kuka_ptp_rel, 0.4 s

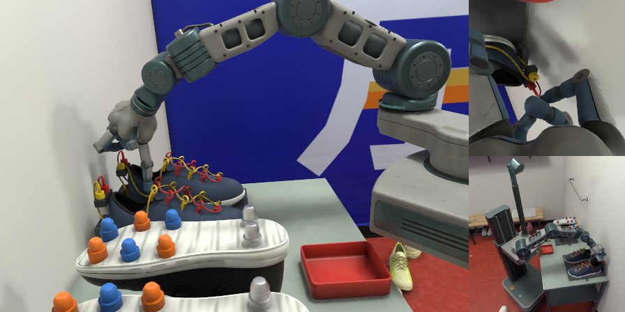R joints 20 -76 54 63 26 22 22, 693 400 163, 65 24 -72, 70 16 69, 83, tips 0 -125 136, 6 0 129, 0 -23 98, -7 0 129. Torso joints 573. Base. Camera -122 708 433, 72 -60 -34, -66 -75 -7

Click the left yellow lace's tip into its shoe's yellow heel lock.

PTP_REL {A1 -0.81, A2 2.63, A3 -6.42, A4 -0.86, A5 -4.03, A6 11.93, A7 -5.25}
GRIP(82.8)
SET_torso({t1 -3.5})
